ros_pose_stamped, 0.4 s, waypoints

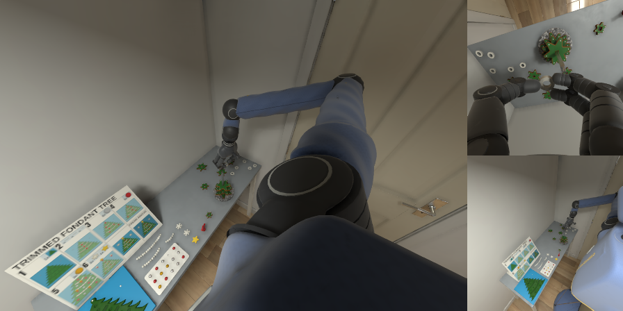R 499 -573 244, 18 -5 -98, 30 95 0, 17, tips 0 -19 158, 15 21 159, -15 20 160. Base. Head -55 43. Camera 100 -79 899, 42 -60 -68, -82 -57 0
pose: {position: {x: 0.4986, y: -0.5735, z: 0.2437}, orientation: {x: 0.150, y: 0.984, z: -0.012, w: 0.096}}
gripper: {position: 0.0169}
thumb: {thumb_x: 0.0000, thumb_y: -0.0191, thumb_z: 0.1582}
index: {index_x: 0.0152, index_y: 0.0206, index_z: 0.1595}
middle: {middle_x: -0.0152, middle_y: 0.0199, middle_z: 0.1598}
base: {forward: 0.0000, left: 0.0000, turn_left: 0.000}
head: {pan: -0.966, tilt: 0.743}

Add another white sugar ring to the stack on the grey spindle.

pose: {position: {x: 0.5053, y: -0.5406, z: 0.2451}, orientation: {x: 0.170, y: 0.981, z: -0.014, w: 0.089}}
gripper: {position: 0.0022}
thumb: {thumb_x: 0.0000, thumb_y: -0.0159, thumb_z: 0.1565}
index: {index_x: 0.0152, index_y: 0.0172, index_z: 0.1580}
middle: {middle_x: -0.0152, middle_y: 0.0174, middle_z: 0.1587}
base: {forward: -0.0001, left: 0.0000, turn_left: -0.001}
